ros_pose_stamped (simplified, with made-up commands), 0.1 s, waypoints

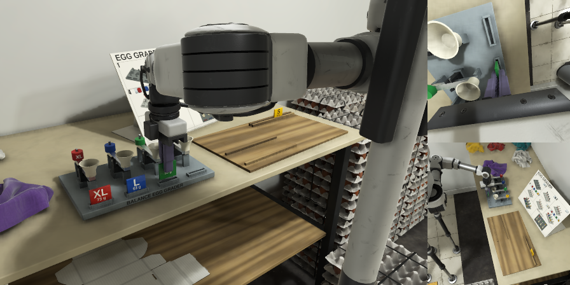R 535 327 64, 0 1 -100, -98 -21 0, 4. Base. Camera -153 518 423, 84 -38 -39, -41 -91 1
pose: {position: {x: 0.5350, y: 0.3270, z: 0.0641}, orientation: {x: -0.776, y: 0.630, z: 0.001, w: 0.004}}
gripper: {position: 0.0038}
base: {forward: 0.0000, left: 0.0000, turn_left: 0.000}

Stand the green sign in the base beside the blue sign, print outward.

pose: {position: {x: 0.5354, y: 0.3260, z: 0.0617}, orientation: {x: -0.776, y: 0.630, z: 0.001, w: 0.004}}
gripper: {position: 0.0000}
base: {forward: -0.0007, left: 0.0005, turn_left: 0.000}
